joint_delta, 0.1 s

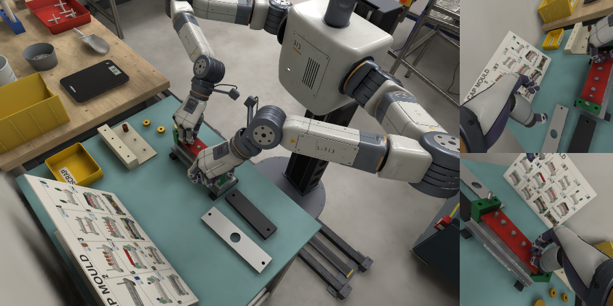R joints 99 36 -102 119 55 -63 68, 519 -41 963, 6 0 -100, 90 43 5, 4, tips 15 37 124, 24 56 125, 6 55 125, -10 43 56, -22 42 51. L joints 120 52 -112 107 91 -54 30, 567 178 1067, 0 0 -100, -89 46 0, 57, tips 15 -11 125, 23 -83 126, 6 -83 126, -10 -40 66, -22 -39 60. Torso joints 663. Base. Camera 784 535 1709, -36 -49 -79, -84 54 5

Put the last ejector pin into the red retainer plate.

R500500500500500500500508t500495500i500505500m500505500r500500500l500500501 L542528463576427470656515t500508500i500493500m500493500r500500500l500500500 T499 B500500500
